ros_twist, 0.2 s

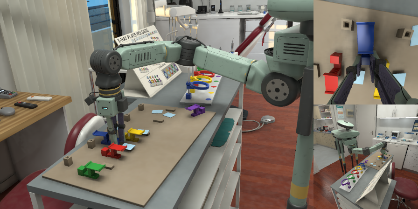R 572 404 30, 0 0 -100, 44 -90 0, 17. Base. Camera -137 894 468, 67 -64 -37, -71 -70 -7

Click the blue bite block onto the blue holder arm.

twist: {linear: {x: 0.003, y: -0.018, z: 0.155}, angular: {x: 0.00, y: 0.00, z: -0.05}}
gripper: {position: 0.010}
cmd_vel: {linear: {x: 0.000, y: 0.000}, angular: {z: 0.00}}
